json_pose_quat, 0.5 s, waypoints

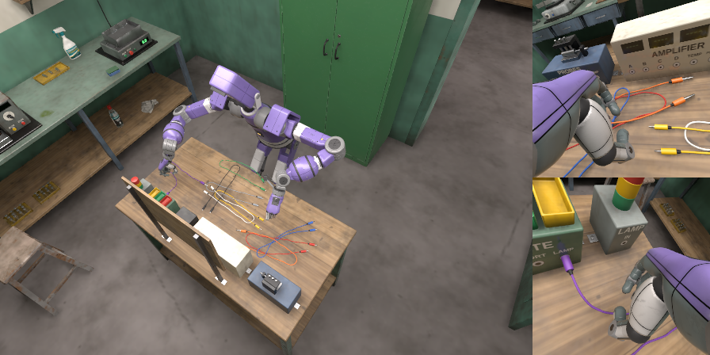R 524 -293 904, -6 29 -96, 62 -74 -26, 13, tips 17 28 106, 17 66 107, 6 44 74, -10 41 66. L 423 351 946, 10 -22 -97, -91 -42 0, 13, tips 17 -27 106, 17 -67 108, 6 -43 74, -10 -41 66. Base. Camera 1027 937 2427, -43 -40 -81, -60 80 -8
{"right": {"position": [0.524, -0.293, 0.904], "rotation": [0.147, -0.932, -0.331, -0.019], "gripper": 0.013, "thumb": [0.017, 0.028, 0.106], "index": [0.017, 0.066, 0.107], "middle": [0.006, 0.044, 0.074], "ring": [-0.010, 0.041, 0.066]}, "left": {"position": [0.423, 0.351, 0.946], "rotation": [0.065, 0.836, -0.536, 0.101], "gripper": 0.013, "thumb": [0.017, -0.027, 0.106], "index": [0.017, -0.067, 0.108], "middle": [0.006, -0.043, 0.074], "ring": [-0.010, -0.041, 0.066]}, "base": [0.000, 0.000, 0.000]}

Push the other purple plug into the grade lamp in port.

{"right": {"position": [0.503, -0.281, 0.899], "rotation": [0.109, -0.862, -0.496, -0.013], "thumb": [0.018, 0.027, 0.106]}, "left": {"index": [0.017, -0.066, 0.107]}}
